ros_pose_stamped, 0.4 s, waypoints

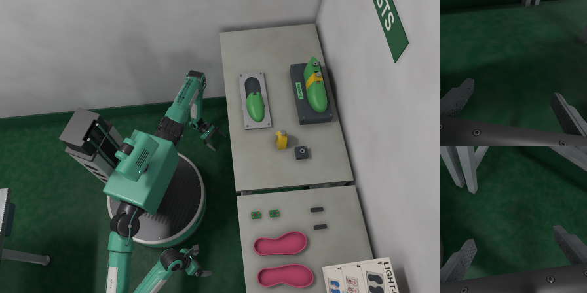R 440 -274 581, 49 19 -85, 79 -50 34, 110. L 208 493 116, 85 -24 -47, -27 -96 0, 110. Base. Camera 635 -333 2203, -18 35 -92, 93 35 -5
right_pose: {position: {x: 0.4404, y: -0.2743, z: 0.5806}, orientation: {x: 0.824, y: 0.496, z: 0.269, w: 0.045}}
right_gripper: {position: 0.1100}
left_pose: {position: {x: 0.2082, y: 0.4929, z: 0.1165}, orientation: {x: 0.850, y: -0.117, z: 0.509, w: 0.071}}
left_gripper: {position: 0.1099}
base: {forward: 0.0000, left: 0.0000, turn_left: 0.000}

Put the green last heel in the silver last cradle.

right_pose: {position: {x: 0.4405, y: -0.2744, z: 0.5803}, orientation: {x: 0.824, y: 0.496, z: 0.270, w: 0.044}}
left_pose: {position: {x: 0.2288, y: 0.6293, z: 0.1202}, orientation: {x: 0.833, y: 0.078, z: 0.545, w: -0.057}}
base: {forward: 0.0001, left: 0.0000, turn_left: 0.000}
